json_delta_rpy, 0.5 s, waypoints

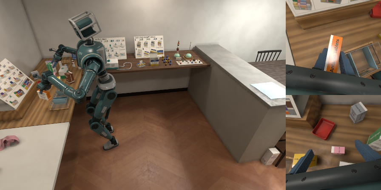R 412 -351 987, 64 8 -76, 13 -99 1, 110. L 471 186 997, 41 -38 -83, -68 -73 -1, 31. Base. Camera 156 1544 1776, -31 -75 -58, -93 38 1

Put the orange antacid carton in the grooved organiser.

{"right": {"position": {"x": 0.2, "y": 0.2, "z": 0.0}}, "left": {"position": {"x": -72.8, "y": -81.6, "z": -11.4}, "rotation": {"roll": -0.4, "pitch": 0.2, "yaw": -34.4}, "grip": 0.00}, "base": {"forward": 0.0, "left": -0.1, "turn_left": 0.0}}
